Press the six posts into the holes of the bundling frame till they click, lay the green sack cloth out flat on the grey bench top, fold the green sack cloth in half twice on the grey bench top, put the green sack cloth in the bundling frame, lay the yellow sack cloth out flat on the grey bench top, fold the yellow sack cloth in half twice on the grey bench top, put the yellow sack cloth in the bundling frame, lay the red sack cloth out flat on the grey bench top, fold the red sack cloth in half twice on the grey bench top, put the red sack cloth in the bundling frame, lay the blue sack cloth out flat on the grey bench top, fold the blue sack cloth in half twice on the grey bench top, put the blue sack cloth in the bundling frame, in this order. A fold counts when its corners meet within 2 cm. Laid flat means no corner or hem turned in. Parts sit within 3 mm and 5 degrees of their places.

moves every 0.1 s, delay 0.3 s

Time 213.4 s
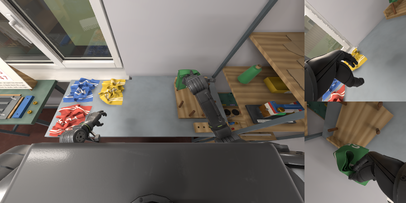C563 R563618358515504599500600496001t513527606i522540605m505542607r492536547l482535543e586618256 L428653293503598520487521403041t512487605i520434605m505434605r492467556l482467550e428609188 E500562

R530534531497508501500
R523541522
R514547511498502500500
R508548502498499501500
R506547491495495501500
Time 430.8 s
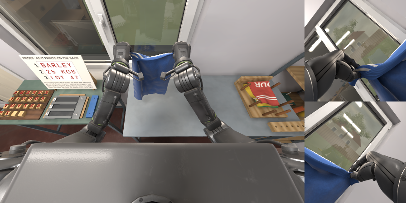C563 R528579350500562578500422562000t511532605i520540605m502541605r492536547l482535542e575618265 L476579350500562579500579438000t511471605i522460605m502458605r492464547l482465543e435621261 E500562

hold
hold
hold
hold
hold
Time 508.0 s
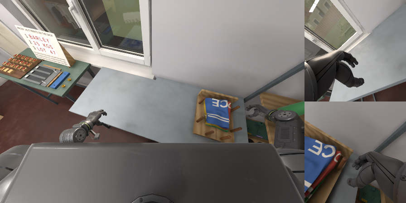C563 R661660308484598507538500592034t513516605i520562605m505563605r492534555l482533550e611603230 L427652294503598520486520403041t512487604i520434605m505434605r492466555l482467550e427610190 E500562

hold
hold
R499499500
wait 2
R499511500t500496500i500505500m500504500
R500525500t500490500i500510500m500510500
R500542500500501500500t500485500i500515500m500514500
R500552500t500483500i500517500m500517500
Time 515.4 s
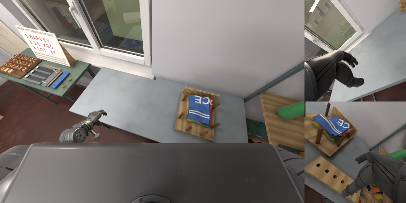C563 R625660245500600500531500595081t513489603i520589604m505590605r492534555l482533550e571595172 L428652294503598520486520403041t512487604i520434605m505434605r492466555l482467550e428610190 E500562

R502542503500498499500
R502542502
R501541501
R500536501
R500530501
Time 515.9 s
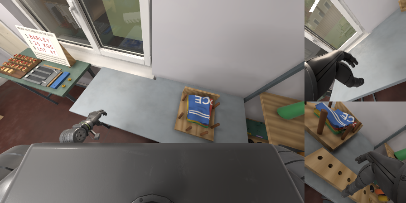C563 R626677246500600501529499596081t513489603i520589604m505590605r492534555l482533550e573601178 L427652294503598520486520403041t512487604i520434605m505434605r492466555l482467550e428610190 E500562

R500519501
hold
hold
R500500500
hold
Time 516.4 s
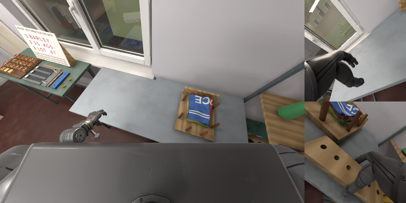C563 R626689246500600500529499596081t513489603i520589604m505590605r492534555l482533550e574605183 L427652294503598520486520403041t512487604i520434605m505434605r492466555l482467550e428610190 E500562

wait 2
Rt500507502i500498501m500497500
Rt500509501i500495501m500495500
hold
Rt500503500i500495500m500496500
Rt500498500i500495500m500496500
Ri500495500m500495500
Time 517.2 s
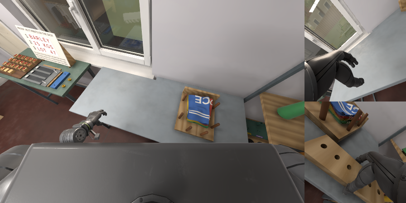C563 R626689246501600500529500596076t513497604i520584605m505586605r492534555l482533550e574606183 L428652294503598520486520403041t512487604i520434605m505434605r492466555l482467550e428610190 E500562

Ri500495500m500495500
Ri500495500m500495500
Ri500495500m500495500
Ri500501500m500495500
Ri500501500m500495500
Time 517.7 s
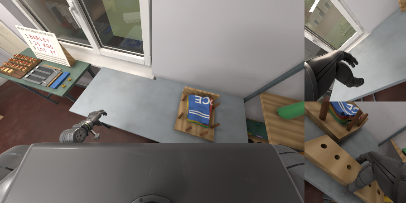C563 R626689246501600500529500596071t513494604i520577605m505578605r492534555l482533550e574606183 L428652294503598520486520403041t512487604i520434605m505434605r492466555l482467550e428610190 E500562

Rt500505501i500497500m500499500
Rt500513502i500493500m500496499r500500499l501500499
Rt500519502i499490500m500492499r500500497l501500498
Rt500520501i499490500m500490499
Ri499489500m500490499l501500498
R500498500t501518501r500500498l500500498
R500487500r500500498
R500472500r500500498l500500498
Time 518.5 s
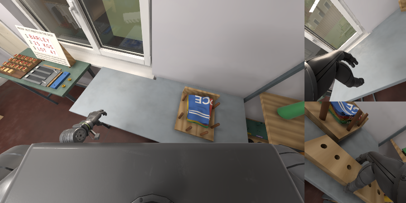C563 R626689246501600500529499596066t513498605i520576605m505576605r492534553l482533548e574606183 L428652294503598520486520403041t512487604i520434605m505434605r492466555l482467550e428610190 E500562

R499455501e496483482
R499441501r500500498l500501498e495478478
R498433502e496475478
R495432504500499500500e498474479
R486443512500496501500r500501499l500501499
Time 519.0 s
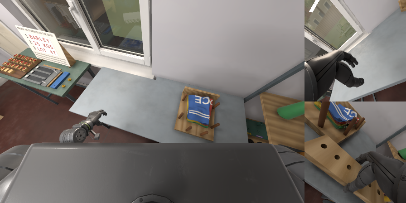C563 R626676246501600500529500596066t513498605i520576605m505576605r492534550l482534545e573601178 L427652294503598520486520403041t512487604i520434605m505434605r492466555l482467550e428610190 E500562

R477457522500491501500
R466475534500486501500
R458488542500481500500t500517501r500501499l500500499
R453495547500479500500
R450498550500478500500
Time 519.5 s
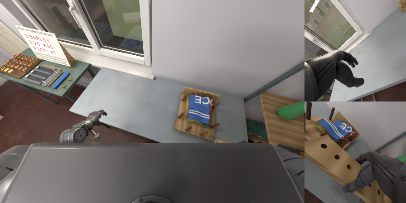C563 R621655251501600500523500597066t513498605i520576605m505576605r492534548l482535543e572594172 L427652294503598520486520403041t512487604i520434605m505434605r492466555l482467550e428610190 E500562

R449499551500478501500
R448499551500478501500e518525530
R448499551500478501500
R448499551501478501500
R448499551501478501500
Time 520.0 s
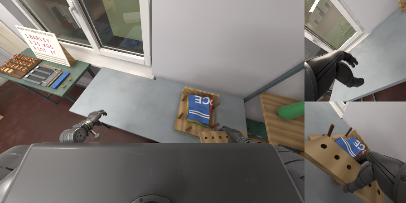C563 R599654272501600499490501600066t513498605i520576605m505576605r492535547l482535543e580601180 L427652294503598520486520403041t512487604i520434605m505434605r492466555l482467550e428610190 E500562

R448499550500478501500
R448499550500478501500
R448499550500478500500e511525560
R448498551500478500500e505524564
R448498551501478501500e509517568
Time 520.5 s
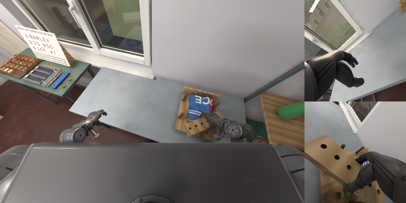C563 R580654291500600499463501593066t513498605i520576605m505576605r492535547l482535543e586609194 L427652294503598520486520403041t512487604i520434605m505434605r492466555l482467550e428610190 E500562

R448498551501478501500e511510571
R448498550501478501500e511504574
R449498550500478501500e504501576
R449499550500478501500e494499575
R449498550501479501500e489494576
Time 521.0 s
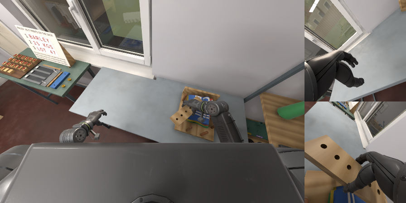C563 R556654314500600499433501575066t513498605i520576605m505576605r492535547l482535543e591618227 L428652294503598520486520403041t512487604i520434605m505434605r492466555l482467550e428610189 E500562

R448498550501479500500e480492573
R448498550501478500500e472489572
R449498549501478501500e469483571
R453501545501479501500e466480564
R460507539501481501500
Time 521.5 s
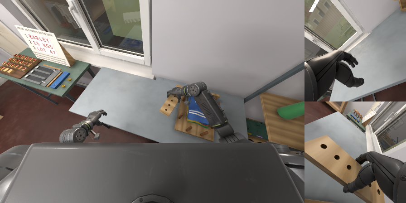C563 R535654335501600499414501550066t513498605i520576605m505576605r492535547l482535543e586616259 L428652294503598520486520403041t512487604i520434605m505434605r492466555l482467550e428610189 E500562

R470525529501486501500
R479543520
R488558511
R495563504
R499558500
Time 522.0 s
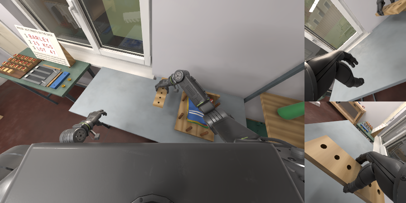C563 R519662350500600499404500528066t512498605i520576605m505576605r492535547l482535543e571610279 L428653294503598520486520403041t512487604i520434605m505434605r492466555l482467550e428610189 E500562

R500549499
R500536499
R500526499
R500515499
R500507498
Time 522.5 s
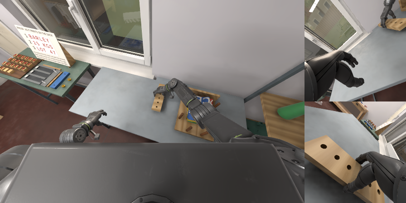C563 R518685351499600499404500527066t512498605i520576605m505576605r492535547l482535543e558608284 L428653294503598520486520403041t512487604i520434605m505434605r492466555l482467550e428610189 E500562

hold
hold
hold
hold
hold
